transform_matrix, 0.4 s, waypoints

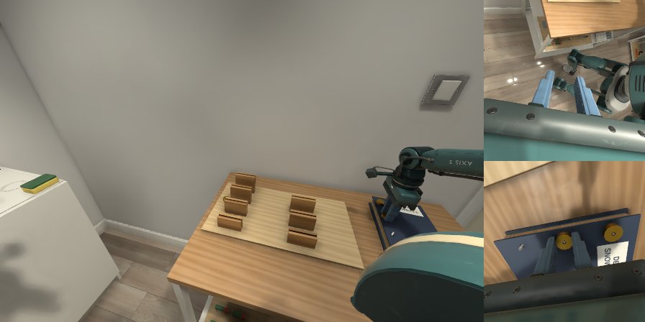R 260 -665 837, -1 0 -100, 68 -74 0, 23. L 399 208 1132, -6 -56 -83, -91 -32 27, 32. Base. Head -28 30. Camera 109 -43 1282, 76 -41 -50, -48 -88 0
right matrix: 0.736 0.677 -0.007 0.260 0.677 -0.736 -0.002 -0.665 -0.006 -0.004 -1.000 0.837; gripper: 0.023
left matrix: 0.416 -0.908 -0.055 0.399 -0.766 -0.318 -0.558 0.208 0.489 0.275 -0.828 1.132; gripper: 0.032
base: 0.000 0.000 0.000
head: -0.497 0.520

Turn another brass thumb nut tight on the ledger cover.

right matrix: 0.989 -0.151 -0.009 0.260 -0.151 -0.989 -0.005 -0.665 -0.008 0.006 -1.000 0.836; gripper: 0.019
left matrix: 0.416 -0.908 -0.055 0.399 -0.766 -0.317 -0.558 0.208 0.489 0.275 -0.828 1.132
